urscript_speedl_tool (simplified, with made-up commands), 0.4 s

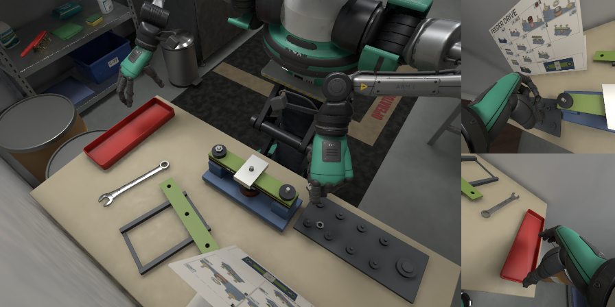R -276 586 669, 1 100 -1, -74 1 -67, 96, tips 15 -12 123, 21 106 124, 4 106 125, -13 107 122, -28 104 102. L 158 547 307, 0 100 1, 6 -1 100, 5, tips 18 -33 106, 19 -60 109, 7 -45 63, -10 -43 56, -22 -42 51. Base. Camera 1542, -2 80 60, 100 3 0

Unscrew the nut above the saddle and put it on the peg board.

right: speedl(in_tool([0.000, 0.000, 0.000, 0.00, 0.00, 0.00]), a=5)
right: rq_move(0)
right: set_thumb([0.000, 0.000, 0.000])
right: set_index([0.000, 0.000, 0.000])
right: set_middle([0.000, 0.000, 0.000])
right: set_ring([0.000, 0.000, 0.000])
right: set_little([0.000, 0.000, 0.000])
left: speedl(in_tool([-0.133, -0.073, 0.154, -0.01, -0.02, 0.68]), a=5)
left: rq_move(255)
left: set_thumb([0.000, 0.000, 0.000])
left: set_index([0.000, 0.000, 0.000])
left: set_middle([0.000, 0.000, 0.000])
left: set_ring([0.000, 0.000, 0.000])
left: set_little([0.000, 0.000, 0.000])
set_base([0.000, 0.000, 0.000])
